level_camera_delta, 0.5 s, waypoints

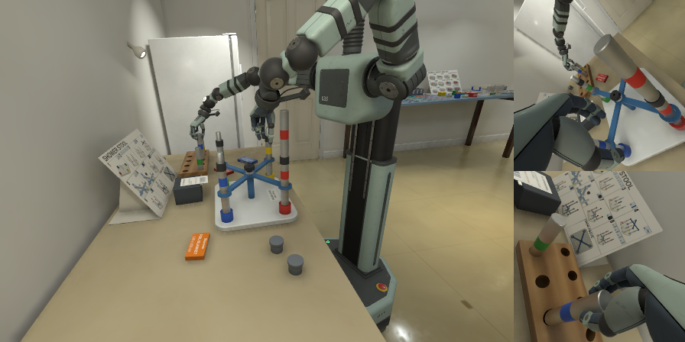R -338 354 1330, 1 100 1, -80 1 -60, 22, tips 12 22 104, 20 55 106, 5 56 105, -8 34 50. L 15 199 703, 2 100 0, 41 -1 -91, 45, tips 13 -10 104, 20 -69 105, 5 -68 105, -8 -33 55. Base. Camera 521, -2 40 92, 100 5 0

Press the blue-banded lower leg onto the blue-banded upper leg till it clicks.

R518413446500492500485t501510497i499494499m500496499r500501497 L500500500500500500499t500500500i500500500r500500500 B500500500
